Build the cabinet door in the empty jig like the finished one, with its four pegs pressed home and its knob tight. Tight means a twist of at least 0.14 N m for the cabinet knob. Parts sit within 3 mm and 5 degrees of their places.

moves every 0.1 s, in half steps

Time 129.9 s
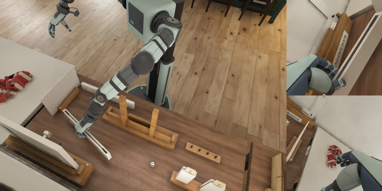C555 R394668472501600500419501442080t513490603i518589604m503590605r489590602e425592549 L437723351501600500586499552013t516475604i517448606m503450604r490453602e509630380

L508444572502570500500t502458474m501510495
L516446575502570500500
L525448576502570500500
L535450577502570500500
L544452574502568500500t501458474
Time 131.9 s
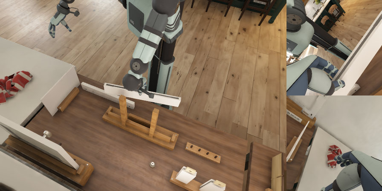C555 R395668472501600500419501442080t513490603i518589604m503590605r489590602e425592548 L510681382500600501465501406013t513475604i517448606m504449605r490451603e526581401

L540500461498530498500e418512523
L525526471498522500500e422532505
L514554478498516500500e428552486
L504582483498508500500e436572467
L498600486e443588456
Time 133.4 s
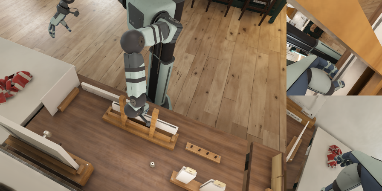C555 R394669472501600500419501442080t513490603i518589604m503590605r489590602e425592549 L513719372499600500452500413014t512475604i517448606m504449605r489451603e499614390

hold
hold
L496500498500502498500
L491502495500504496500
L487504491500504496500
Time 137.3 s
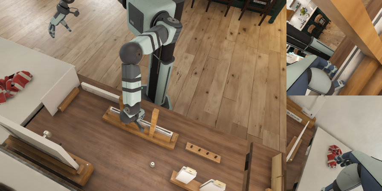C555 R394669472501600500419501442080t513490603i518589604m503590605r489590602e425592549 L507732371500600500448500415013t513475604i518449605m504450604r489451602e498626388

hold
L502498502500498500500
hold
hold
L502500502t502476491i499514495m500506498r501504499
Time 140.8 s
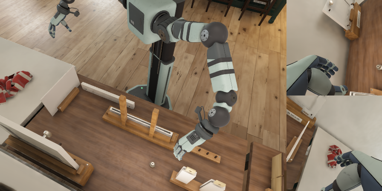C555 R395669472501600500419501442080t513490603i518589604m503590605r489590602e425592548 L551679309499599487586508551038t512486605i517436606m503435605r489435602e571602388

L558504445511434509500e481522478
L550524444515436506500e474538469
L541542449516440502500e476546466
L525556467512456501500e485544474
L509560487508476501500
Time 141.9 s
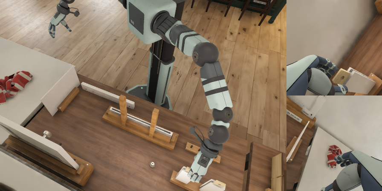C555 R395669472501600500419501442080t513490603i518589604m503590605r489590602e425592549 L561696297500600500549500587038t512486605i517436606m503435605r489435602e566616379

L500498502
hold
L496502502
L488506503500498502500
L488510503
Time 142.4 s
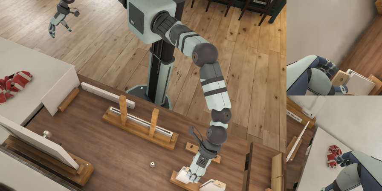C555 R395668472501600500419501442080t513490603i518589604m503590605r489590602e425592548 L560697296499600500548500588038t512486605i517436606m503435605r489435602e566617379

L494516505500498500500
L500520504
L502522504
L502520502
L500520504
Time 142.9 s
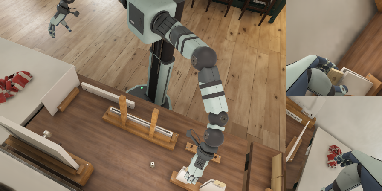C555 R395669472501600500419501442080t513490603i518589604m503590605r489590602e425592548 L560703296499600500548500588038t512486605i517436606m503435605r489435602e566620378

L500518504
L500516504
L500510504
hold
hold
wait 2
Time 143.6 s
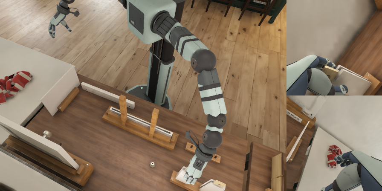C555 R395669472501600500419501442080t513490603i518589604m503590605r489590602e425592548 L560707297499600500548500588038t512486605i517436606m503435605r489435602e566623377

hold
L498496502
hold
L500496504
hold
L500496504
Lt500498500i500503500m500501501r500502500
Lt500495500i500506500m500504501r500505500
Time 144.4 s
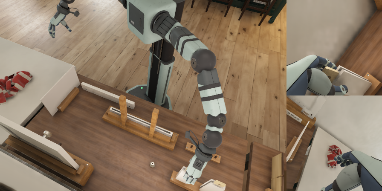C555 R395669472501600500419501442080t513490603i518589604m503590605r489590602e425592548 L559706297499600500548500588036t512485605i517437606m503436605r489436602e566623377

Lt500495500i500506500m500505500r500505500
Lt500495500i500507500m500506500r500506500
Lt500496500i500507500m500506500r500506500
Lt500496500i500507500m500506500r500506500
Lt500495500i500507500m500506500r500506500
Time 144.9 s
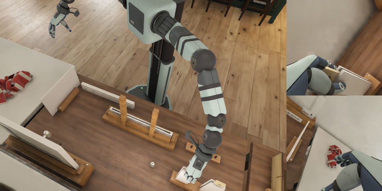C555 R395669472501600500419501442080t513490603i518589604m503590605r489590602e425592548 L559706296499600500548500588020t513479605i517447606m503445606r489445602e566623377

Lt500495500i500507500m500506500r500506500
Lt500500499i500502499m500506500r500506500
Lm500506500r500506500
Lt500496499i500506498m500501499r500507500
Lt502477494i499514496m500504498r500506499
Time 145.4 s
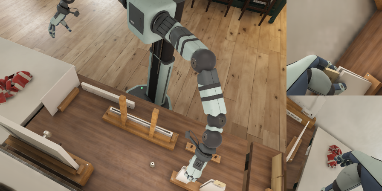C555 R395669472501600500419501442080t513490603i518589604m503590605r489590602e425592548 L559706296499600500548500588017t513480605i518450606m503451606r489453603e566623377

Lt504461483i499522491m501508495r501506497
Lt506453473i498528486m501512494r502509496
Li499528485
Li499529484r501509496
Lm500512494
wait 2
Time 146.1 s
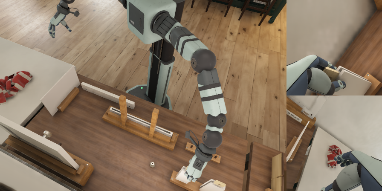C555 R395669472501600500419501442080t513490603i518589604m503590605r489590602e425592548 L559706296499600500548500588013t513477605i517451606m503451605r489453603e566623377

hold
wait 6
L500478504t505456473r502510495
L500460504
L498444502
L497438506500496500500
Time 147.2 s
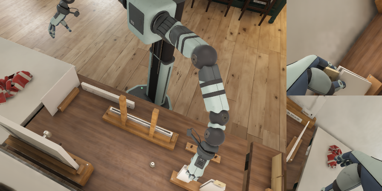C555 R395669471501600500419501442080t513490603i518589604m503590605r489590602e425592549 L559700296499600500548500588013t513477605i517451606m503452605r489453603e565618378

L493444507500482500500
L489456509500464498500
L477464515500452498500
L466464520498446500500
L449460532498442500500t503456474m501511495r501508496
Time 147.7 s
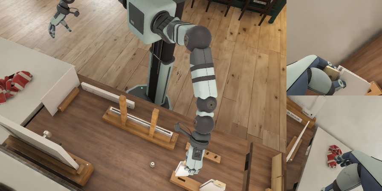C555 R395669472501600500419501442080t513490603i518589604m503590605r489590602e425592548 L555689299499600500517501599013t515477605i517450606m503452605r489455602e555602382

L436456543500438500500
L424454557500434500500
L415458568500432500500
L410460580500430498500
L411462590500430500500
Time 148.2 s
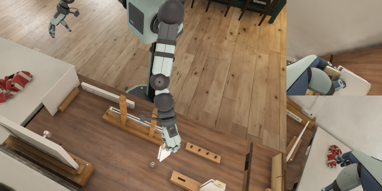C555 R394669472501600500419501442080t513490603i518589604m503590605r489590602e425592548 L534679314500600499458501591013t514477605i517450606m503452605r489455602e531587393

L415468600500430500500
L417472606500430500500t502456474
L424478613500432502500
L431482618500432502500
L439486622500430502500
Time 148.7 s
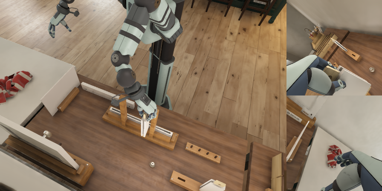C555 R394669472501600500419501442080t513490603i518589604m503590605r489590602e425592548 L512672346501600497410503543013t514477605i517450606m503452605r489455602e512582408

L444490625502430502500
L450494626502430502500
L456498626502428504500
L459502619502428504500
L458504611502428504500
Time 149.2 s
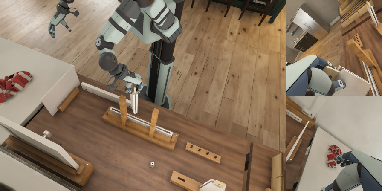C555 R394669472501600500419501442080t513490603i518589604m503590605r489590602e425592549 L500671378502600497402502481013t514477605i517450606m503452605r489455602e508581414

L456506595502428504500t501456474
L450508576504428504500
L437508549504430504500
L426508524504434504500
L425508498502442504500
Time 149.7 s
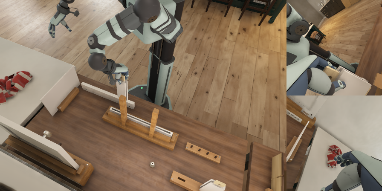C555 R394669472501600500419501442080t513490603i518589604m503590605r489590602e425592548 L484673392502600499431501428013t513477605i517450606m503452605r489454602e512587401

L432510483502452502500
L447516478502462502500
L464520480502472502500
L483518488500484502500
L495514494
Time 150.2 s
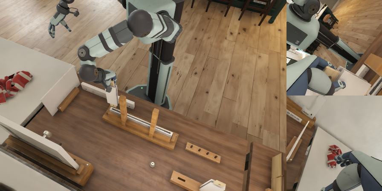C555 R394669472501600500419501442080t513490603i518589604m503590605r489590602e425592549 L472678388502600501452501412013t513477605i517450606m503452605r489454602e506597395

L502512498
L502512500
L502508500
hold
hold
hold
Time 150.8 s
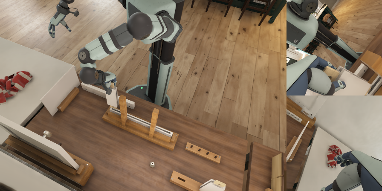C555 R394669472501600500419501442080t513490603i518589604m503590605r489590602e425592549 L472680387502600501452501412013t513477605i517450606m503452605r489454602e506599394

hold
hold
L504500502
Lt501456474m502511494
L504500502
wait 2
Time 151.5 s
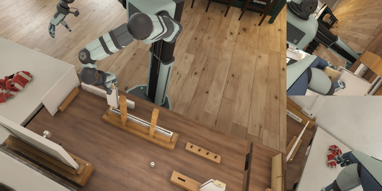C555 R394669472501600500419501442080t513490603i518589604m503590605r489590602e425592549 L473680387501600501452501412013t512477604i517451606m505451605r489453603e506599394

L504506502500504498500
L504512502500506496500
L502516502
L500516500498502498500
L502516500498502500500
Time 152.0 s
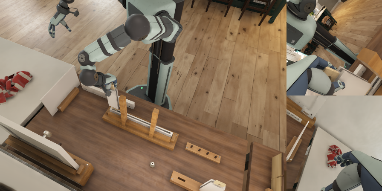C555 R394669472501600500419501442080t513490603i518589604m503590605r489590602e425592549 L473684387504600500450502414013t512477604i517451606m505451606r489452603e504601394

L504516502
L504520502
L504528502r502511495
L504536500
L506544495t508455473m499512493r501507497
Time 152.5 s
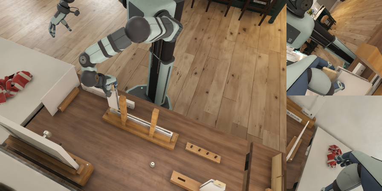C555 R395668473501600500419501442080t513490603i518589604m503590605r489590602e425592548 L473687388503600499449501414014t509478604i517451606m505452605r489453602e504604392

L505540491
L505532493
L508524497
hold
hold
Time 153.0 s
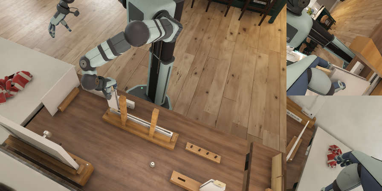C555 R394669472501600500419501442080t513490603i518589604m503590605r489590602e425592548 L472691387503600500449501414013t512478604i517452606m505452604r489453602e503606391

L508518495
hold
L506512497
L506506499
L506502501502500500500
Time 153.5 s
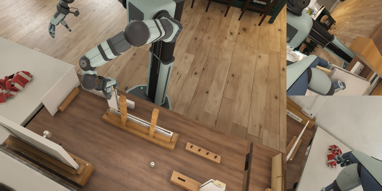C555 R394669472501600500419501442080t513490603i518589604m503590605r489590602e425592548 L472691387503600499449501414013t512478604i517452606m505452604r489453602e503606391

L506500501502498502500
L508498501502498504500
L510498499503496506500
L510498499
L508498499500498504500
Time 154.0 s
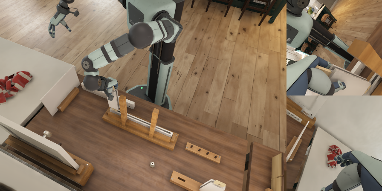C555 R394669472501600500419501442080t513490603i518589604m503590605r489590602e425592549 L473690387500600501451501413014t512478604i517452606m505452604r489453602e507606389

L504498502500498504500
hold
hold
L502504500502502500500
L500510500
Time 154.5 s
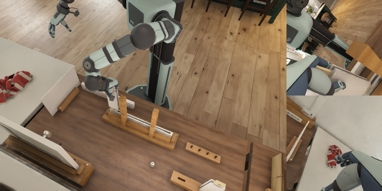C555 R394668472501600500419501442080t513490603i518589604m503590605r489590602e425592549 L474690387498600502451501413014t513478605i517452606m505452604r489453602e509606388

L500518500
L502522500500500498500
L502524500
L502522502
L502516502
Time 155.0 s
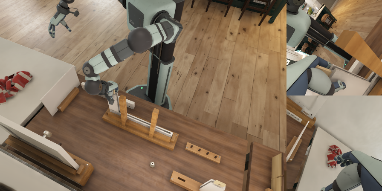C555 R394669472501600500419501442080t513490603i518589604m503590605r489590602e425592549 L473696387500600502450502413014t513478605i517452606m505452604r489454602e506610387

L502512502
L502506502
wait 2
Lt502474491i499515494m499506498r501504499
Lt499500500i500501500m500501500r500501500
Lt500501500i500499500m500499500r500499500
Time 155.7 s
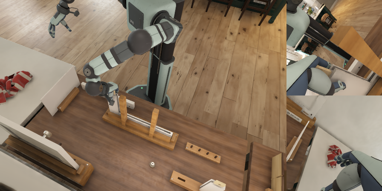C555 R394669472501600500419501442080t513490603i518589604m503590605r489590602e425592549 L473698387499600503451502413015t512479605i517451606m505452604r489453603e506611387

hold
Lt500499500i500499500m500499500r500498500
L502498502t500500499i500499500m500499500
L502482502t500503499i500495499m501495500r500495500
L502462502t500504499i500489498m500489500r500489500
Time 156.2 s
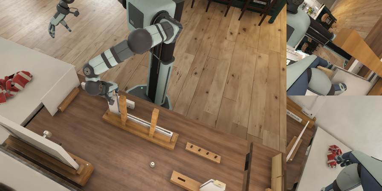C555 R394669472501600500419501442080t513490603i518589604m503590605r489590602e425592549 L473696386499600502451502413022t512482604i517447606m505448604r489449603e506610387

L502444504t500505500i500488499m499487501r501490499
L502436504t500503500r501490500
L502432504t500501501m498496501r501493500
L502430502i500499500r500496500
L502428502t500499500
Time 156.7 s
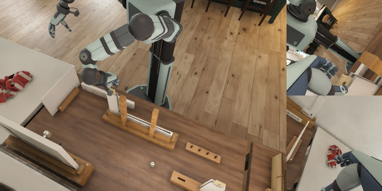C555 R394669472501600500419501442080t513490603i518589604m503590605r489590602e425592549 L473680387499600502450502413037t512486605i517436605m503437606r490437602e507600393

L502428502
L502438502
L502452502
L504474502
hold
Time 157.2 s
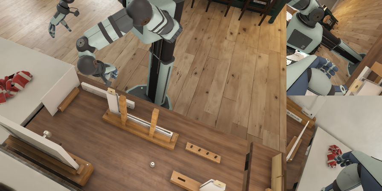C555 R394669472501600500419501442080t513490603i518589604m503590605r489590602e425592549 L473666387499600502451502413036t512485604i517436605m503437606r489437602e505591402

hold
L502502500
hold
B499502502
B495511512
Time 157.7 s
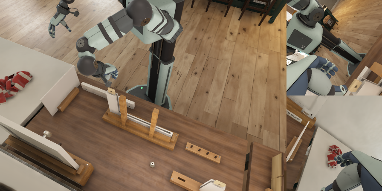C555 R395669471501600500419501441080t513490603i518589604m503590605r489590602e425592548 L474666386500600502451502413036t512485604i517436605m503437606r489437602e506591402

B489525527
B483539541
B478548551
B476552555
L508498501500500502500 B477551554
